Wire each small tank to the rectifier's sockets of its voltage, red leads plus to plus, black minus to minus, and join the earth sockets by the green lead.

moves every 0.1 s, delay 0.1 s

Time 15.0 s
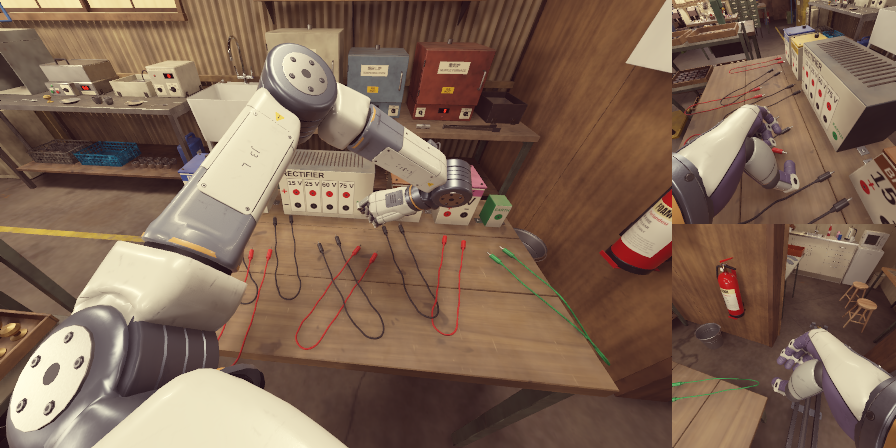C541 R631561276504586551600500491022t515529624i521565626m504565625r488566622l472568609e629540177 L531608380499586550600501502024t517482607i517428608m506457574r490460566l479461560e491531343 E539541

L520548521501496500500t500493500i500502500e526552500
L519544519501496499500t500498498i501506497m500500499r500500499l500500499e524551497
L514534515500497499500t500503500i500502500m500499500e516544497
L510523510500498499500t500499500m500500501e511533497
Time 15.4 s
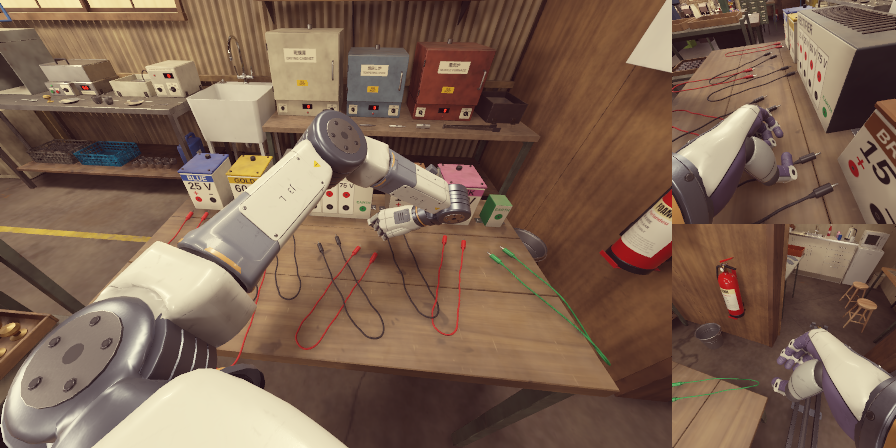C541 R631561276504586551600500491022t515529624i521565626m504565625r488566622l472568609e629539177 L539627388495586550600501508013t517474606i518435606m506457574r490460566l479461560e500551342 E539541

L505511505m500500501e504516499
Lt501492498i502509497m500500499r500500499l500500499e502506499
Lt501498500i500501500m499500500r500500501l500500501
L499499500500500500500m500500501r500500501l500500501
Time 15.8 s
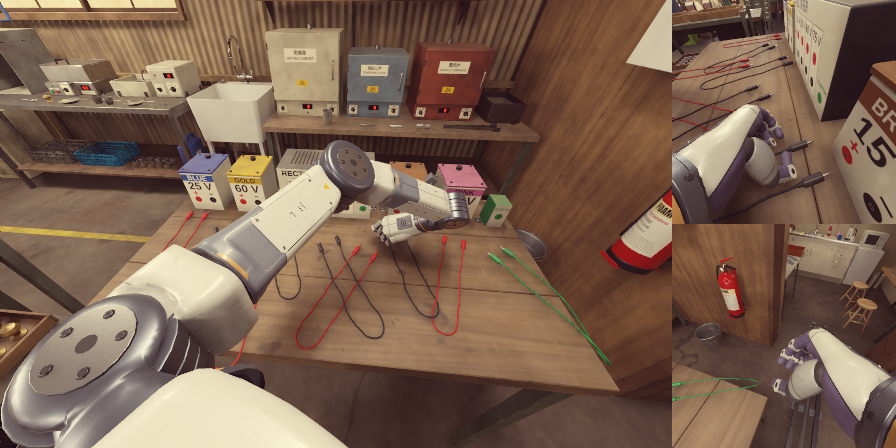C541 R631561276504586551600500491022t515529624i521565626m504565625r488566622l472568609e629539177 L541631390495586550600500509007t517470605i518439606m506456574r490460565l479461559e501555341 E539541

Lt500502501i499495501m500500501
hold
Li500499500
hold
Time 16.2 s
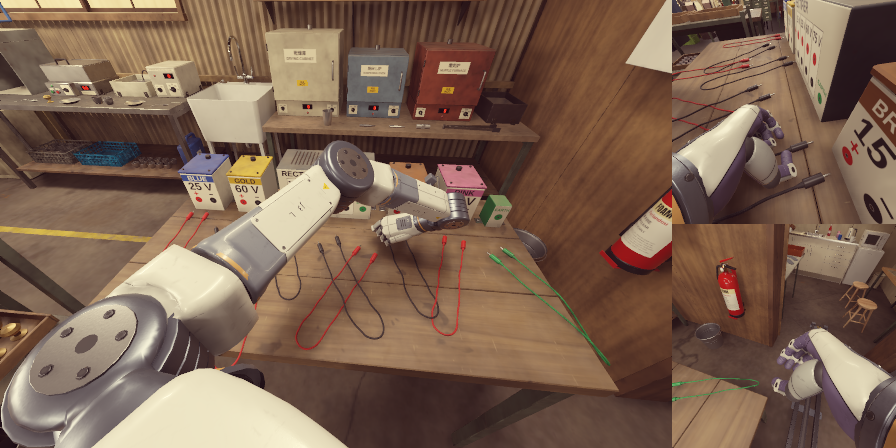C541 R631561276504586551600500491022t515529624i521565626m504565625r488566622l472568609e629540177 L540631390495586550600500509011t518472606i518434607m506457575r490460566l478461560e501555341 E539541

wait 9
L500503506e499508500
L499507512e499515500
L497512514e500519500
L497515511e502515498
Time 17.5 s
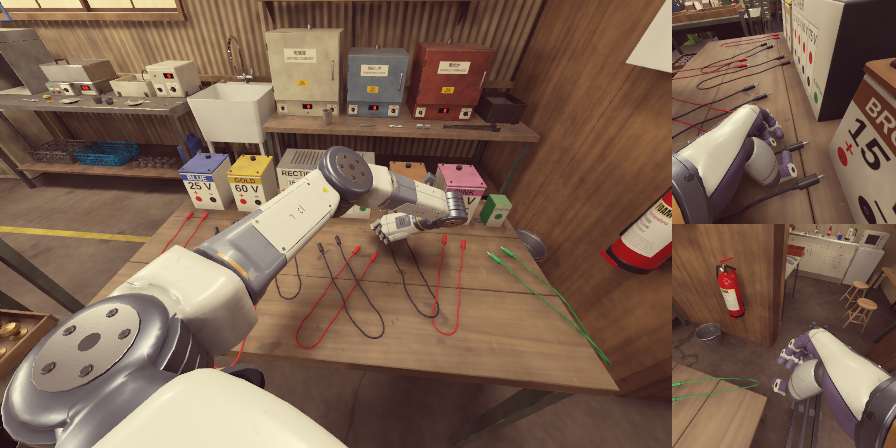C541 R631561276504586551600500491022t515529624i521565626m504565625r488566622l472568609e629539177 L540633393495586550600500510011t518472606i518434607m506457575r490460566l478461560e501559341 E539541

L499516506
L500514502
L500509500
L500506500
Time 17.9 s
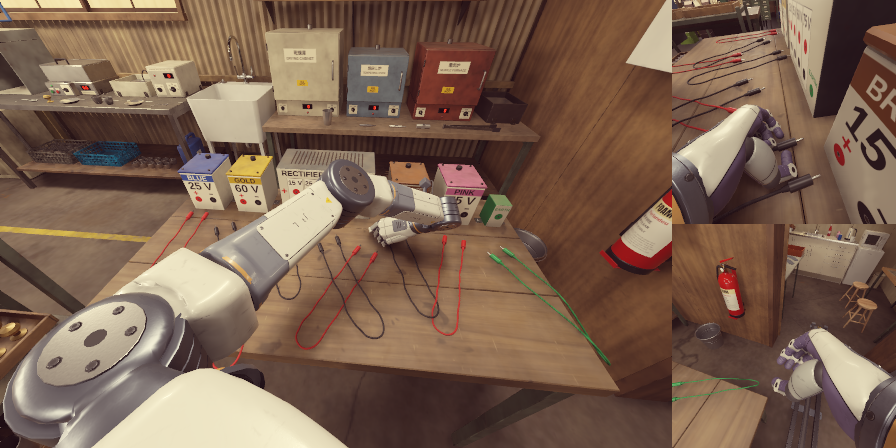C541 R631561276504586551600500491022t515529624i521565626m504565625r488566622l472568609e629539178 L540638395495586550600500510011t518472606i518434607m506457575r490460566l478461560e502563341 E539541

hold
Li499500501
Lt499500501
hold
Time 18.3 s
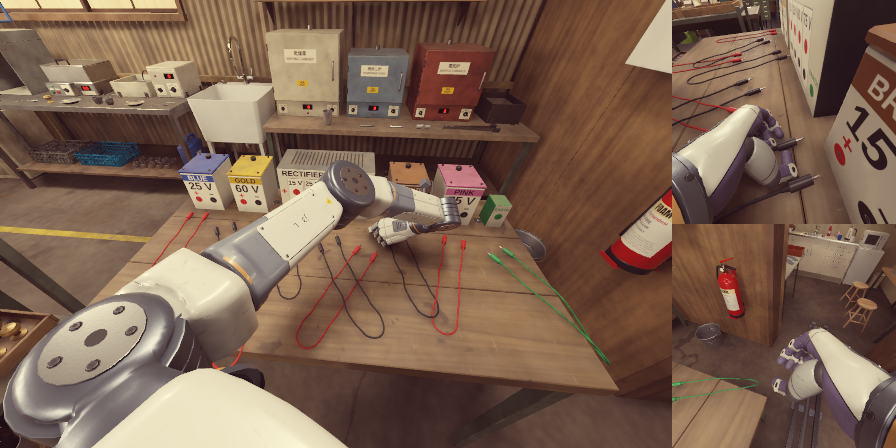C541 R631561276504586551600500491022t515529624i521565626m504565625r488566622l472568609e629540178 L540638395495586551600500509011t518472606i518434607m506457575r490460566l478461560e503563341 E539541

Lt498500501
Lt499498501i500502501
L500504500t499495501i500504501
L500501500
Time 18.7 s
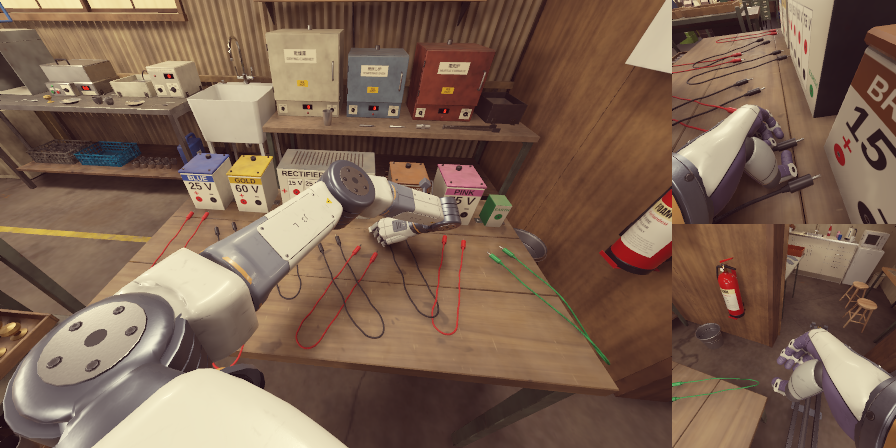C541 R631561276504586551600500491022t515529624i521565626m504565625r488566622l472568609e629540178 L540637395495586550600500509009t518470606i518436608m506457575r490460566l478461560e502563341 E539541

Lt499496500i500505500
L500501501i501505500
L500501500i501505500
Lt500503500i501505500
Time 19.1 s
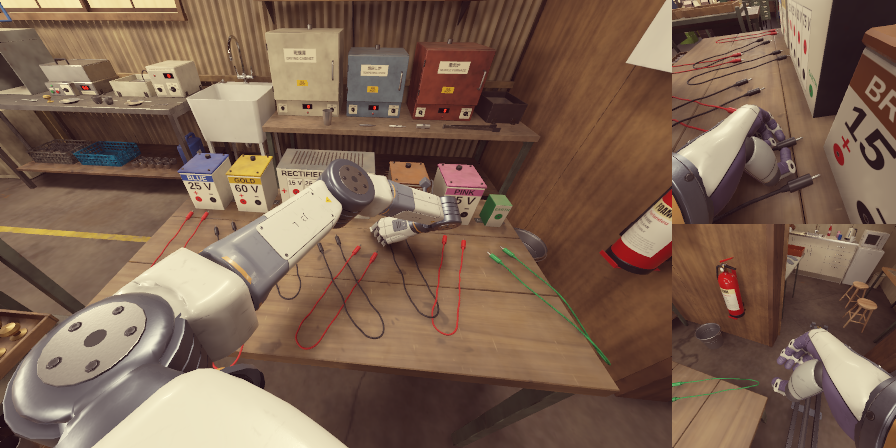C541 R631561276504586551600500491022t515529624i521565626m504565625r488566622l472568609e629539177 L540637395495586550600500509003t518467607i518441608m506457574r490460566l478461560e502563341 E539541

Lt500498498i500504498m500500499l500500499
Lt501491496i502509495m500500497r500500497l501500497
L499496498500501499500t501485493i502512492
L496490495500501498500t501489496i502509495m500500497r500500497l501499497
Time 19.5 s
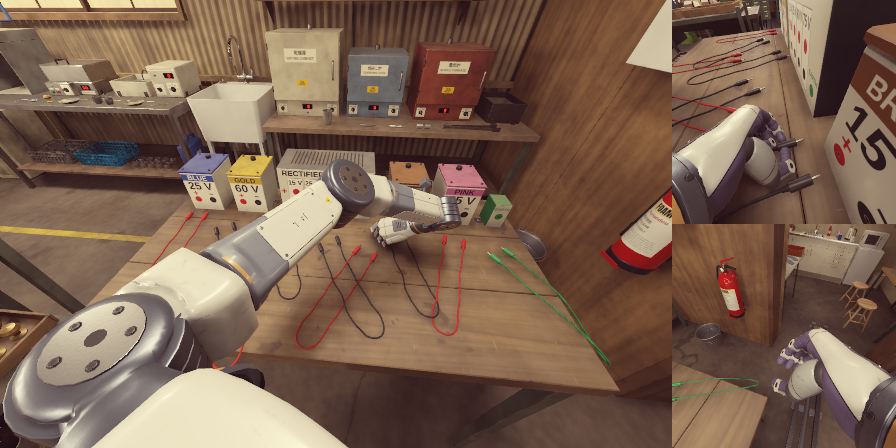C541 R631561276504586551600500491022t515529624i521565626m504565625r488566622l472568609e629539177 L540637394496586550600500509001t518466606i521444607m506457572r490460564l479461558e502562341 E539541

L485484496500503494500t501493497i499506497m500500497r500500497l501500497
L472482497500505491500m500500497r500500497l500500498
L458484502500506488500t502492496i499507496m500500497r500500497l500500498
L449488506500506488500t501491495i500509495m500500497r500500497l500500498
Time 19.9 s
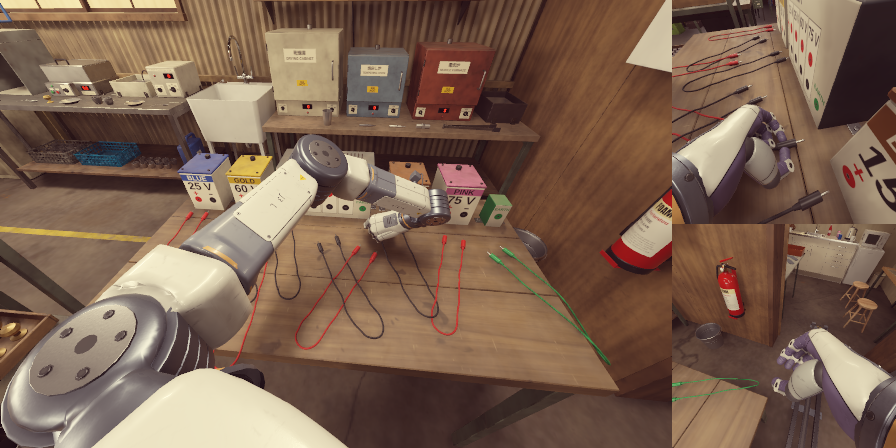C541 R631561276504586551600500491022t515529624i521565626m504565625r488566622l472568609e629539177 L531631394508586550599489503001t517466606i519444608m506456568r490460560l479460555e484551349 E539541

L447492508499505488500t501489494i501510494m500500497l500499498
L450494508499505489500i502511494m500500497r500499498l500499498
L461496506499505491500t501490495i502510495m500500497r500499498l500499498
L471497505500504493500t501494497i501506497
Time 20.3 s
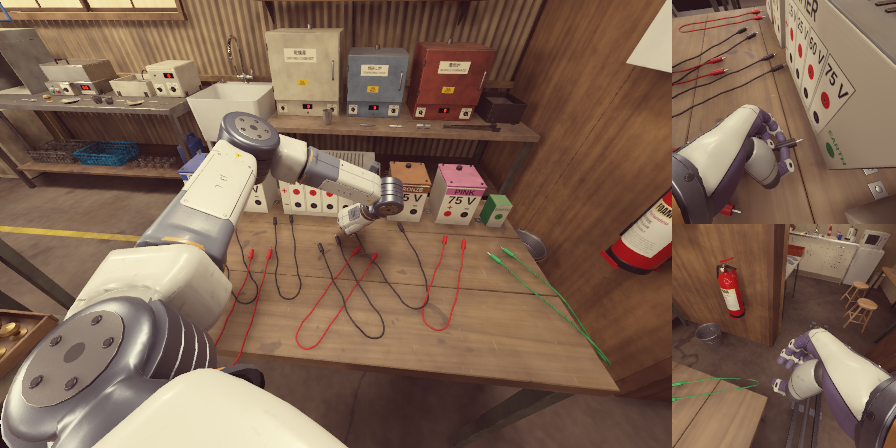C541 R631561276504586551600500491022t515529624i521565626m504565625r488566622l472568609e629539177 L512628397525584549596474496000t517465606i519444608m506456564r490459558l478459552e456546352 E539541

L484499503m500499498r500499499l500499499
hold
L500500500i501507496m500499499r499499499
hold
